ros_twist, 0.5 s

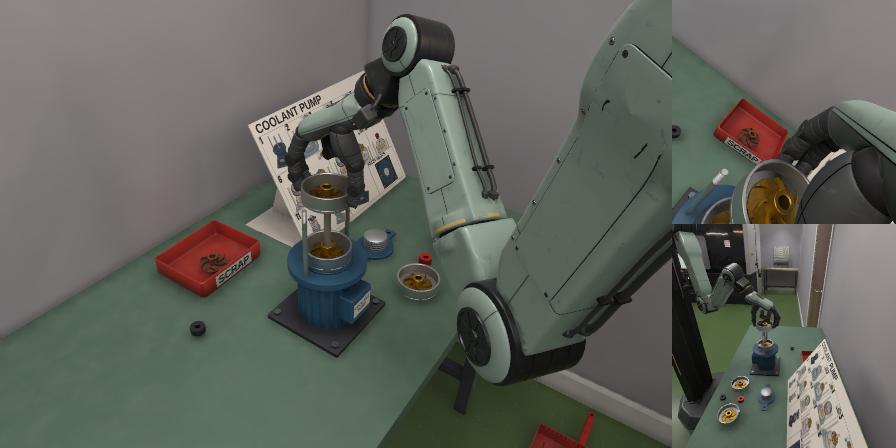R 518 -185 274, 0 0 -100, 100 7 0, 77, tips 20 8 149, 31 103 150, 8 103 150, -14 52 67. Camera 85 327 678, 51 -63 -58, -77 -63 1

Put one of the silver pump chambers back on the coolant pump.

twist: {linear: {x: 0.000, y: -0.001, z: -0.123}, angular: {x: -0.01, y: 0.00, z: 0.00}}
gripper: {position: 0.062}
thumb: {thumb_x: 0.000, thumb_y: 0.000, thumb_z: 0.000}
index: {index_x: 0.000, index_y: 0.000, index_z: 0.000}
middle: {middle_x: 0.000, middle_y: 0.000, middle_z: 0.000}
ring: {ring_x: 0.000, ring_y: 0.000, ring_z: 0.000}
